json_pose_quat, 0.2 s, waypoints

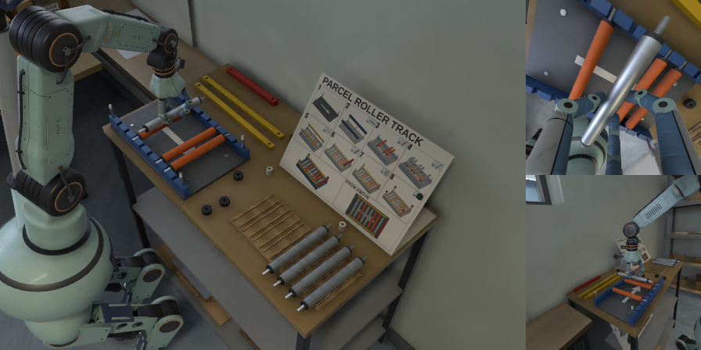R 321 187 123, 1 0 -100, 28 -96 0, 33, tips 0 -21 148, 23 14 147, -22 14 147. Base. Camera 83 -930 1108, 28 60 -75, 90 -43 0
{"arm": {"position": [0.321, 0.187, 0.123], "rotation": [0.001, -0.990, -0.139, -0.005], "gripper": 0.033, "thumb": [0.000, -0.021, 0.148], "index": [0.023, 0.014, 0.147], "middle": [-0.022, 0.014, 0.147]}, "base": [0.000, 0.000, 0.000]}

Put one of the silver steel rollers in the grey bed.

{"arm": {"position": [0.305, 0.247, 0.109], "rotation": [0.005, -0.990, -0.141, -0.002], "gripper": 0.018, "thumb": [0.000, -0.003, 0.140], "index": [0.021, 0.001, 0.144], "middle": [-0.019, 0.000, 0.143]}}
